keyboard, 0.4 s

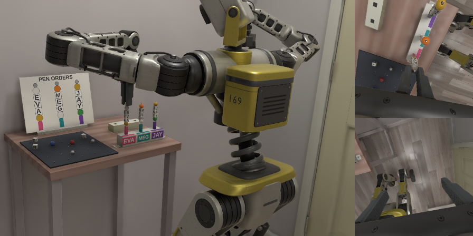R 246 230 1543, 0 100 0, 79 0 61, 110. L -153 347 1354, 0 100 0, 74 0 -68, 12. Base. Camera 501, 2 28 96, 100 -6 0

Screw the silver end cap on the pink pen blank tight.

L> e45 x3
